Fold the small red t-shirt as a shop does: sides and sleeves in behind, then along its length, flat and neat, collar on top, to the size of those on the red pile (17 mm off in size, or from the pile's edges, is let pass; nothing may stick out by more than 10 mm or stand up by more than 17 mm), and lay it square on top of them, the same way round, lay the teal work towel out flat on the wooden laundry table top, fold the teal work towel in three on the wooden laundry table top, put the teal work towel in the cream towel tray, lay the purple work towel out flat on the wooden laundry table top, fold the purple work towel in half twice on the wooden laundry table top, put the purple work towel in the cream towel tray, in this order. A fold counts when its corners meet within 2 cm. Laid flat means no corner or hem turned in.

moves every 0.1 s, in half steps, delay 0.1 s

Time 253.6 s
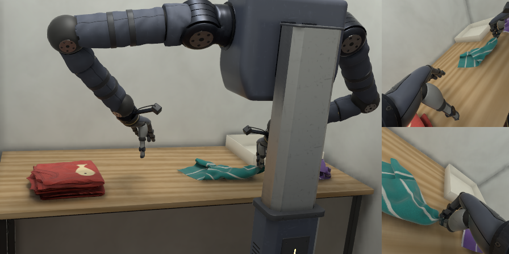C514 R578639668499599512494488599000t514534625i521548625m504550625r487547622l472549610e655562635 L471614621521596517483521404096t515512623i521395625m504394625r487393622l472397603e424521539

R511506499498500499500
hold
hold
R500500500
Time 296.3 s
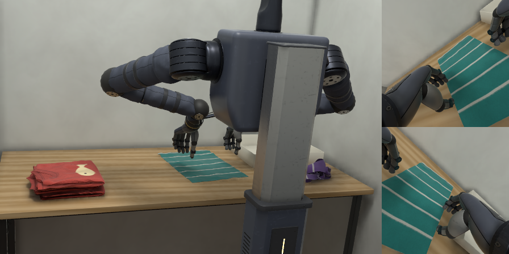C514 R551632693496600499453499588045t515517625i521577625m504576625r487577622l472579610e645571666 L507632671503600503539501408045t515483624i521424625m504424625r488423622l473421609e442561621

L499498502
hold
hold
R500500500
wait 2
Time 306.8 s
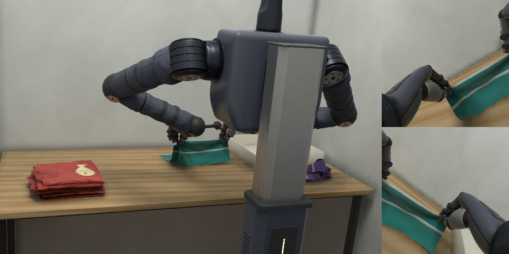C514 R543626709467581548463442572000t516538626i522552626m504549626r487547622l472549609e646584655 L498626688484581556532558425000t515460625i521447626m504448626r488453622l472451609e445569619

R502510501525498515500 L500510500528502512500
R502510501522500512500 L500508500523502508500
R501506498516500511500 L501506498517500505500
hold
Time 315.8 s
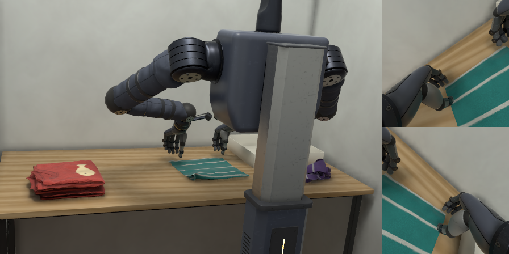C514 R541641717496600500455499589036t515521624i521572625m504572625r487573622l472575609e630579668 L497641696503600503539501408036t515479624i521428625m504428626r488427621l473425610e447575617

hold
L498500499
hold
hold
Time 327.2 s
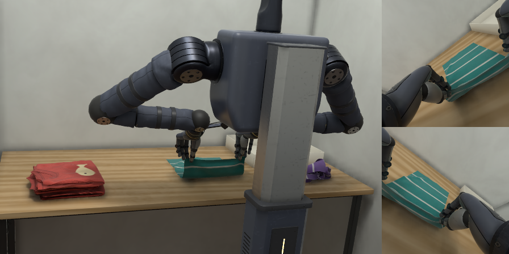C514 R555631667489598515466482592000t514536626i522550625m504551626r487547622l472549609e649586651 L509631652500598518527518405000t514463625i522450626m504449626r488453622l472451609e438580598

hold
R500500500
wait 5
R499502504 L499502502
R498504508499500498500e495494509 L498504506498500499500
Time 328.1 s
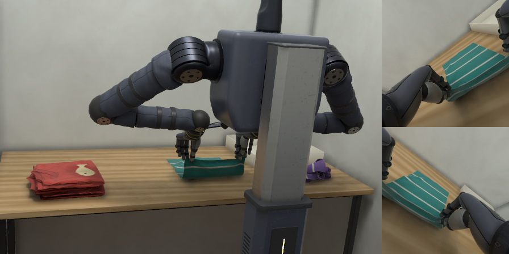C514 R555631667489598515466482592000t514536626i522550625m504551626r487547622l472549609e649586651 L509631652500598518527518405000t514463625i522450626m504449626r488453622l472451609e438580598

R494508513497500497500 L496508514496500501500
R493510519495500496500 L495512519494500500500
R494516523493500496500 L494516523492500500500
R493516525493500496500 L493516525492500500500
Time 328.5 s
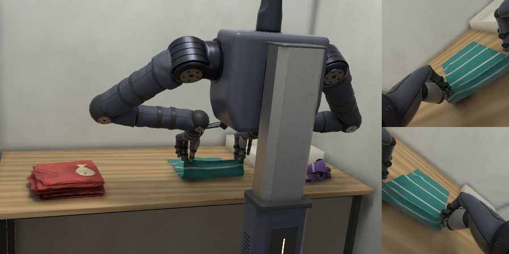C514 R555632669491599512466485593000t514536626i522550625m504551626r487547622l472549609e648585653 L509633654500599515527515405000t514463625i522450626m504449626r488453622l472451609e438579599

R491518525495500496500 L491518525494500498500e503492513
R491518525495500496500 L491518525494500498500
R493518525494500498500 L492518523494500498500
R491518525496500499500 L494518523496500499500
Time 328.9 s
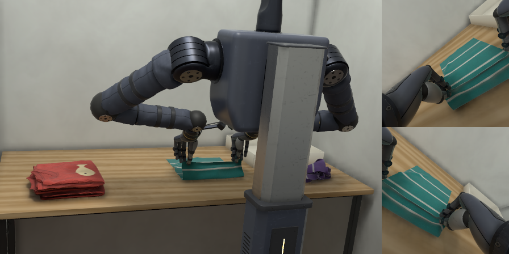C514 R553637675494600507466491594000t514536626i522550625m504551626r487547622l472549609e645585655 L507637660501600509527509404000t514463625i522450626m504449626r488453622l472451609e439578602

R492520523496500499500 L494520523496500499500
R492520521496500499500 L492520521496500499500
R494522521496500499500 L493520519496500499500
R495524519496500499500 L495522519496500499500
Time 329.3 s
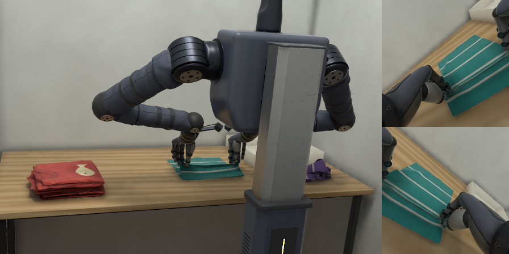C514 R551641680494600504466494594000t514536626i522550625m504551626r487547622l472549609e644585656 L506641664502600507528506404000t514463625i522450626m504449626r488453622l472451609e439578603

R495522517496500499500e489498509 L493522517496500499500
R496520514 L494520513
R495514509498500499500 L495514509498500499500
R498510506 L498510506
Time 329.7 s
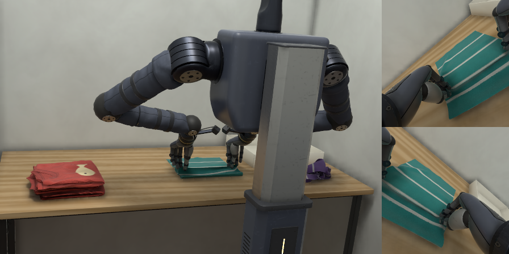C514 R550646683495600502466497594000t514536626i522550625m504551626r487547622l472549609e642585658 L504646668502600504528503404000t514463625i522450626m504449626r488453622l472451609e441579604

hold
R500502500
hold
hold
hold
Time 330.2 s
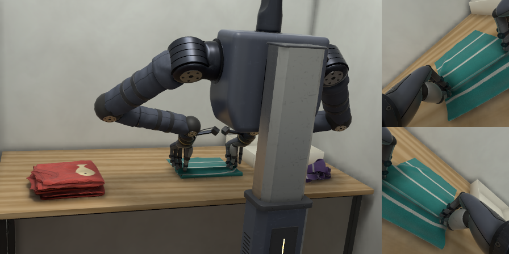C514 R550647684495600501466497594000t514536626i522550625m504551625r487547622l472549609e641586658 L504647669502600504528503404000t514463625i522450626m504449626r488453622l472451609e441579604

R498504506 L498504506e500494506
R496506514 L497506512
R496508515 L496508514
R497508512 L495510511
R496506505 L496508505
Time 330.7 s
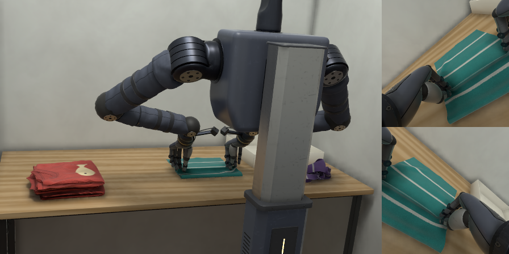C514 R549648686496600501466497594000t514536626i522550625m504551625r487547622l472549609e640586658 L503648671502600503528502404000t514463625i522450626m504449626r488453622l472451609e442578606

R498506501 L500508500
R500508500 L501506498
L500506500
hold
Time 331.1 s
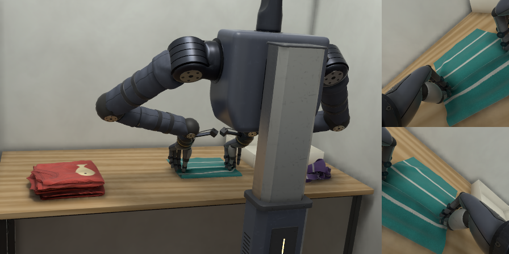C514 R549649687495600501466497594000t514536626i522550625m504551626r487547622l472549609e640586658 L503649671502600504528503404000t514463625i522450626m504449626r488453622l472451609e442579606

hold
R499506502t502519494m500496498r500501500 L499504502
R499506504t501511496i499499499m500503499r499507501l499506501 L499504504t502491496i499501499m500498499r499493501l498493501
R500506506t501494499i500514501m500514500r499520502l498516502 L498504508t501506499i500486501m500486500r499483501l498481501
R500506508t501483499i500522501m500517500r499528501l499522501 L496504507t501517499i500478501m500483500r500472502l500478501
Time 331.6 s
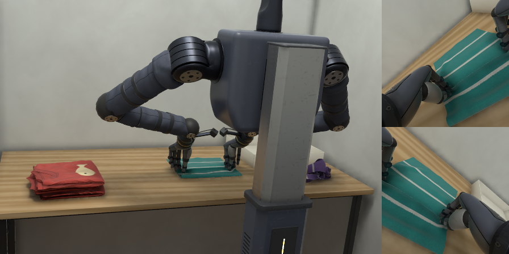C514 R549649687495600501466497594002t514537625i521553626m504556625r486555623l471556610e639586658 L503649672502600503527503404002t514463624i521448626m504444625r487446623l471443610e442579606

R498506508t501480499i500524499m500519500r500521500l501521499 L496502507t501520500i500476499m501480500r500481500l501483500
R498502506t500480500i500515499r501510498 L496502505t501520500i500485499r501491498
R499502504t500485499r501503498l502507499 L498502506t501515500r501496498l501493499
R499502504t500489499 L498502506t500511500i500499500m500498500l501495499
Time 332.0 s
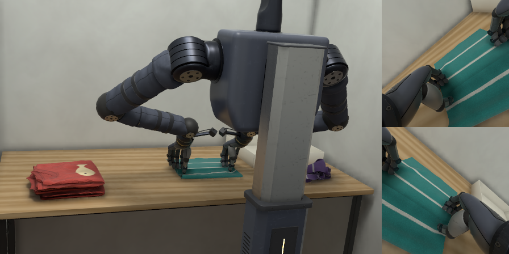C514 R548649689495600501466497594041t515519624i521575626m504574625r487575622l472576610e639586659 L502649673502600503528502404041t515481624i521425626m504425626r487427622l472427610e442579606

R498502506m500501500 L498502506
R498502506t500497500 L498502506t500504500
R498500506t500500501 L499502504t500499500i500502500m500501500r500502500l500502500
R498500506t500502501 L498502506t500489500i500505499m500503499r500506500l500506500
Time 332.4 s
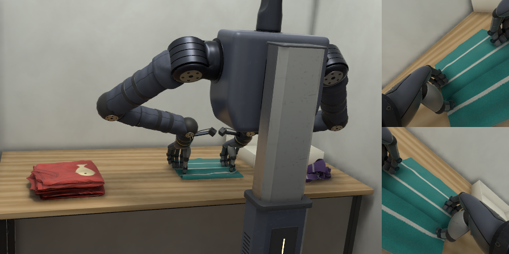C514 R548650690496600501466498594049t515511623i521576626m504575625r487576621l473578610e638586659 L502649675502600503527502404049t515488624i521425626m504425625r488425622l473423609e442578607

R498502508500500500500t500504501 L498502506t501479498i499509498m500505499
R498502508t500505501 L498502508t502472495i499512497m500506498
R498502508t500506501 L498502508t501483497i500508499m500505499r500504500l500504500
R498502508t500507501 L498500508t500496500m500504500r500505500l500505500
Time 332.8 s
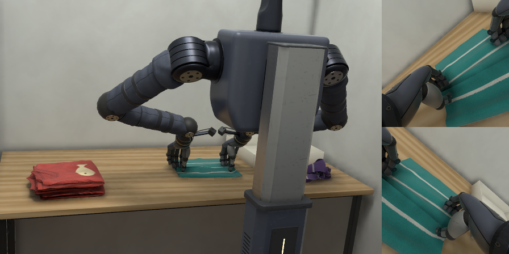C514 R548649691496600500466498594047t515513625i521576626m504575625r487576621l473578610e638586659 L502650676502600503528502404014t517463621i521437623m504431624r488431622l472429609e443578607

Rt500507500 Lt499505502i500500501m500503501r500506500l500506500
Rt500507500 L499500502t499506502r500505500l500505500
Lt499505502m500502501r500504500l500504500
Lt500504501i500500501r500503500l500503500
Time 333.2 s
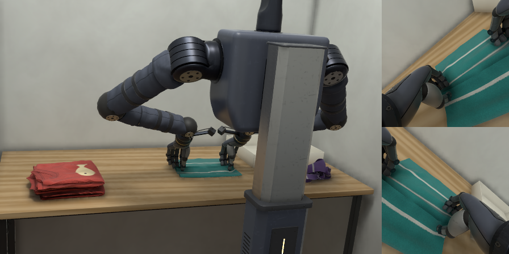C514 R547649692496600500466498594042t515519625i521576626m504575625r487576621l473578610e637586660 L501650677502600503528503404018t515468623i521437624m504434625r488438622l472436609e443578607

Rt500503499 Lr500503500l500503500
Rt500503499 Lt500503501m500501500
Lr500502500l500502500
Rt500501500
R499500502 L500498500m500501500
R499492502 L500492500r500501500l500501500
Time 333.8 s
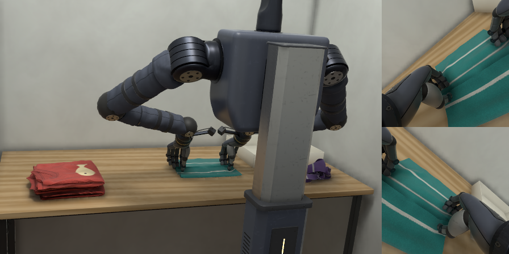C514 R547649692496600501466498594040t515520624i521576626m504575625r487576621l473578610e637586660 L502649677502600503528503404019t515470624i521437625m504436625r488441622l472439609e443578607

R499482502t500499500 L499482502i500501500
R497474503 L498474506m500501500e492484508
R496474505t500498500 L498474506t500506500i500492500m500493500r500492500l500492500
R499484504 L499486504t500510500i500487500m500488500r500486500l500484500
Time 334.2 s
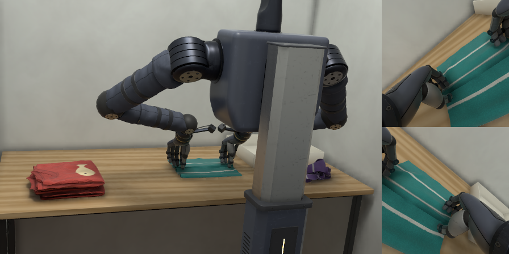C514 R547645693496600501466498594041t515520624i521576626m504575625r487576621l473578610e638585661 L501645677502600504528503404020t515472624i521438625m504436625r488442622l472440609e441576609

Rt500499500
Lr500490500l501490500
hold
R501498504t500505500i500494500m500495500r500495500l500497500 L499496504t500496500i500504500m500505500r500502500l500503500
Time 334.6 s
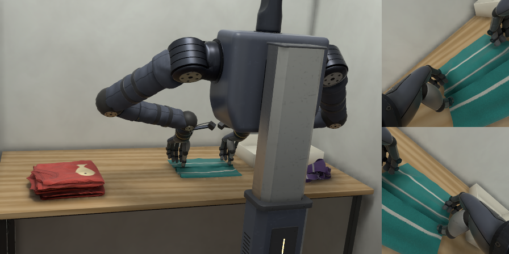C514 R547644693496600501466498594042t515519624i521576626m504575625r487576621l473578610e638584661 L501644678502600503528503404041t515481624i521425625m504425625r488426622l472423610e441576609

R498492514 L496490514l500503500
R495484528m500495500l500497500e491484516 L495484528i500504500l500503500
R491480539t500504500i500498500m500499500l500497500 L491480541t500497500i500501500m499500500l500502500
R491482549498500499500t500500501m500499500l500499500 L488480551498500499500t500500501m500501500l500500499
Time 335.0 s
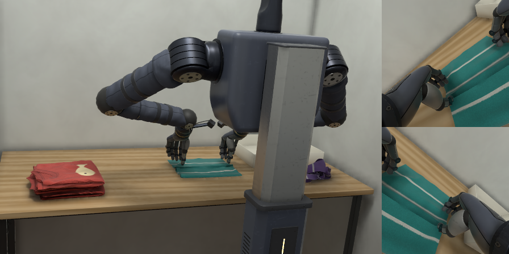C514 R546642696496600501466498594032t515523624i521570626m504571625r487571621l473575610e637583663 L500642680502600503528502404033t515477624i521429625m504430625r488429622l472426610e441574610

R488488551t500499500l500498500 L485488554t500498500i500501500m500501500l500501500
R484494552t500499500 L483496554t499500500m500501500
R482504551i500501500 L483502554l500501500e512488524
R485508548 L483508547t500501500
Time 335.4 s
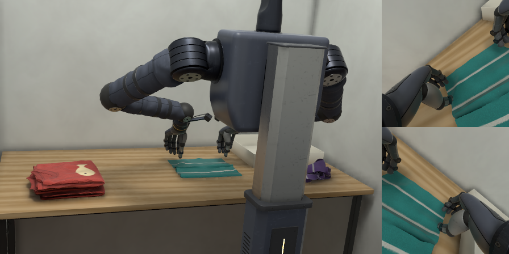C514 R543640708496600500466499594031t515524625i521569626m504570625r487571621l473572610e632580667 L497640693503600502528501404031t515476624i521430625m504430625r488430622l472427610e444571616

R488510538 L488510538
R491510525 L491510525
R497506512 L496504514
hold
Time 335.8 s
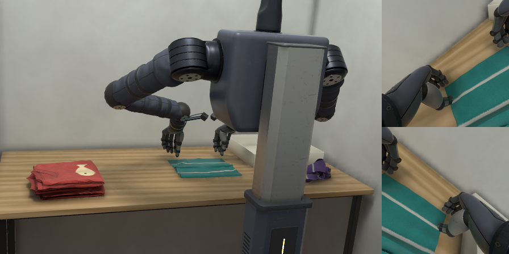C514 R541642715496600500466499594031t515524625i521570626m504570625r487571621l472572610e628580668 L495642700503600502528501404031t515476624i521430625m504430625r488430622l472428609e446571619

hold
L501500498
R500504500 L500506500
R500518500 L499518502
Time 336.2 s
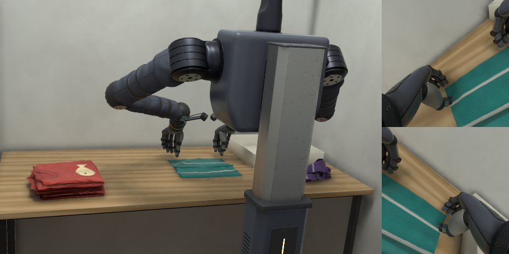C514 R541642716496600500466498594031t515524625i521570626m504570625r487571621l472572610e628580668 L495642701503600502528502404031t515476624i521430625m504430625r488430622l472428609e447572619

R499528502 L499526504
R498528499 L498528501
R498522499e494502500 L500524500
R500518500 L500518500
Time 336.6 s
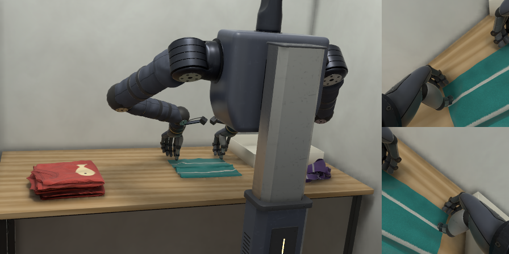C514 R541647716496600500466499594031t515524625i521570626m504570625r487571621l473572610e627582667 L494647701503600502528501404031t515476624i521430625m504430625r488430622l472428609e449574619

R501512502 L500512500
R502508501 L500508500
R501504498
hold
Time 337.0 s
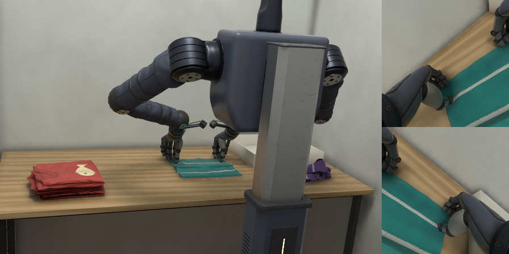C514 R541650716496600500466498594031t515524624i521570626m504570625r487571621l473572610e626582667 L494650701503600502528501404031t515477624i521430625m504430625r488430622l472428609e449575619

hold
Rt500503500i500496500m500498500r500498500l500498500 Lt500498500i500501500m500502500r500503500l500503500
R501502498t500505500i500494500m500495500r500495500l500495500 L501502498t500495500i500504500m500505500r500505500l500505500
R501502496i500494500 L501502496r500505500l500505500
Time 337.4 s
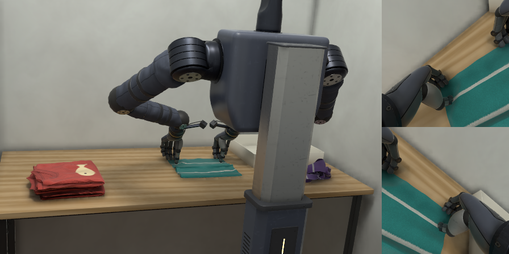C514 R541650716496600500466499594026t515526624i521567626m504568625r487569621l472570610e626583667 L494650701503600502528502404028t515475624i521432625m504432625r488432622l472430609e449575619

Rt500505500i500494500m500495500r500495500l500495500 L501500496t500496500i500504500m500505500r500505500l500505500
R501502498t500505500i500494500m500495500r500495500l500494500 Lt500496500i500504500m500505500r500505500l500505500
R501502498i500493500m500495500r500495500l500494500 L501502498t500496500i500504500m500505500r500505500l500505500
R503502497t500505500i500493500m500495500r500495500l500494500 L501502496t500496500i500504500m500505500r500505500l500505500
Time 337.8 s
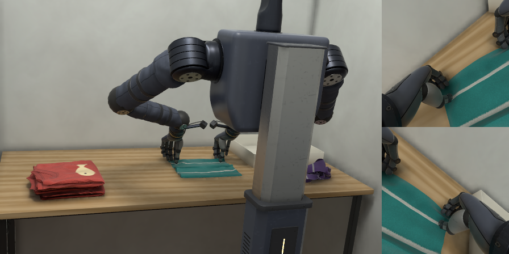C514 R541650715496600500466499594016t515531625i521560626m504562625r487563621l472564610e626583667 L495650701503600502528502404019t515471624i521436625m504438625r488438622l472436609e449575618

Rt500505500i500493499m500495500r500495500l500494500 Lt500495500i500504500m500505500r500505500l500505500
R502502499t500505500i500493499m500495500r500495500l500494500 L501502496t500495500i500504500m500505500r500505500l500505500
R501502498t500505500i500494499m500495500r500495500l500494500 Lt500495500i500504500m500505500r500505500l501505500
R501502498t500506500i500495500m500495500r500495500l500494499 L501502498t500495500i500504500m500505500r500505500l501505500
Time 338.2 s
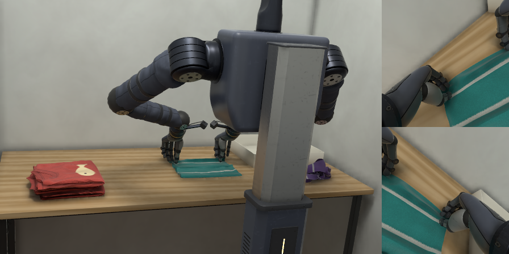C514 R541650714496600500466499594002t515536625i521551625m504555625r487556622l472555610e627583667 L495650700503600503528502404007t515465625i521442625m504444625r488445622l472443609e449575618

R501502498t500506500i500495499m500495500r500495500l501494499 L501502498t500495500i500505500m500505500r500505500l500505500
Rt500508500m500495500r500495500 L501502498t500494500i500505500m500505500r500505500l500505500
Rt500504499m500494500r500495500 Lt500494500i500505500m500505500r500505500l500505500
Rt500508498m500497499r500495500 Lt500493499i500506499m500505499
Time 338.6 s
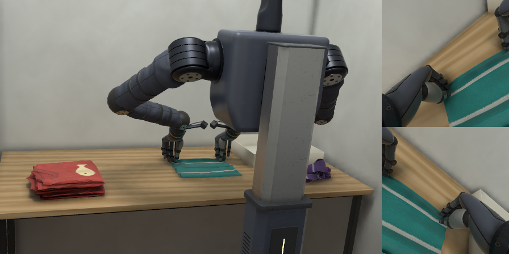C514 R541649714496600500466498594000t515537626i522552626m504552627r487550622l473550609e627583667 L495650700503600503528502404000t515461625i521445626m504449626r488451622l472449609e449576618

Rt501514495i498492497m500496497 Lt500492499i500507498m500504499
Rt502520494i498490497m500495497 Lt500495499i500505499m500502499
Rt502520493i498489496 Lt501490496i500506498m501503498
Lt501485495i499509497m501505498
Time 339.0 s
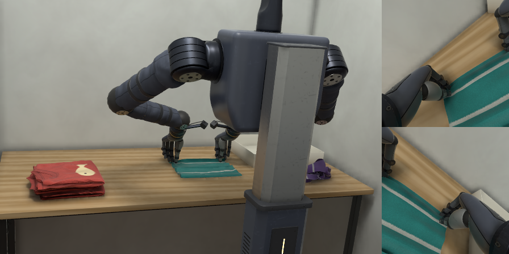C514 R541649714496600500466498594000t514537626i522551626m503552626r487547622l473549609e627583667 L495649699503600503528502404000t515461626i521446627m504451626r488453622l472451609e449575618

Rt502520493 Lt502481493i499510496
Lt502482494
R502500499 L501500498
R503496497 L501494498m500504498
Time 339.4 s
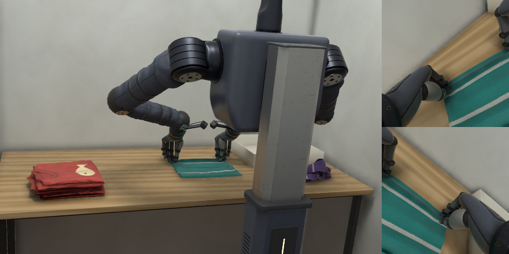C514 R542649714496600500466498594000t514537626i521550626m503552626r487547622l473549609e627583667 L495650699503600502528502404000t515455624i521448626m504453626r488453622l472451609e449576618

R502486494502500501500 L501484496502500499500
R502472492 L503472490e486484498
R504460486501500502500 L504460485502500499500
R505450483501500502500 L505450481504500501500
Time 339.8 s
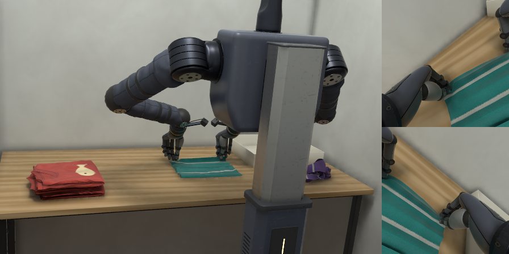C514 R542644712495600501466497594000t514537626i521550626m503552627r487546622l473549609e630581667 L495644697503600504528503404000t515455624i522448626m504453625r488453622l472451609e446573617

R508446479503500503500 L508446477504500499500
R508442477 L508444477
R509444475501500502500 L508444477502500499500
R509444475501500502500e521478506 L509444474t500500499i499503499m500497500r500496500l500496500e479476492
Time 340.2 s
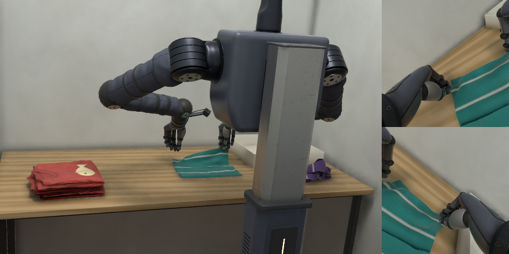C514 R544633708493600503466495594000t514537626i521550626m503552627r487546622l473549609e634579667 L497634693504600507528505404000t515455624i522448626m504453625r488453622l472451609e442570614

R510446472501500502500 L508446471502500499500t500500499e479474492
R510446470501500502500 L508446469t500499500
R511446468 L511446468502500499500t500497500i500504499m500499500
R510444470501500502500 L510444470t501496499
